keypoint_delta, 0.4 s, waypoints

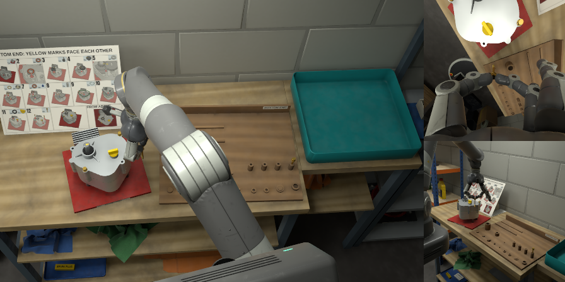R -153 1210 759, -2 100 2, 36 -1 93, 3, tips 0 -16 158, 30 96 176, 0 11 160, -30 97 176. Base. Camera 1441, 4 84 54, 100 -4 0

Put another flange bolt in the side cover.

R440498491501500505497500497t500504498i500500500m500493497r500500500
